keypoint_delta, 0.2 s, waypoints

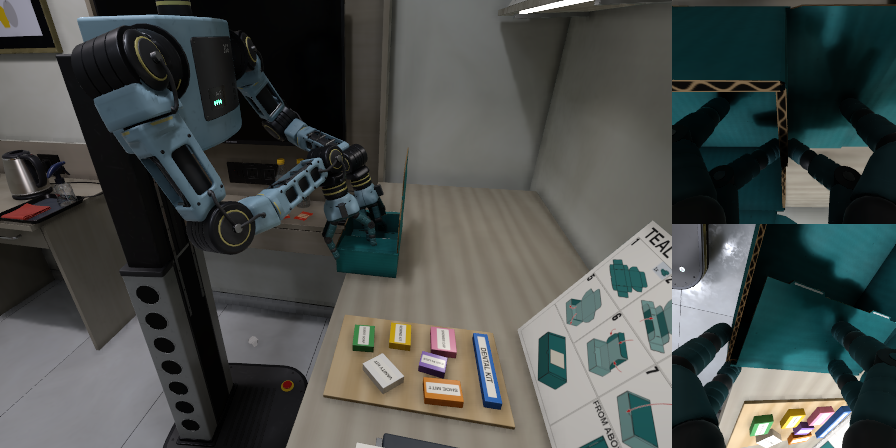R 31 466 780, 28 95 -13, 95 -25 18, 79, tips 18 -49 131, 19 46 131, -19 48 131, -19 -47 131. L 117 515 974, 36 93 -9, 23 1 97, 88, tips 19 52 130, 19 -52 131, -19 -7 126, -19 7 126. Base. Camera 1389, -1 46 89, 100 2 0

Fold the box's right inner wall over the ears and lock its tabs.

R508502519483489462494503468t500501500i500503499m500500500r500500500 L499511501499499496501500505t500499501i500498500m500511494r500488494 B500500500
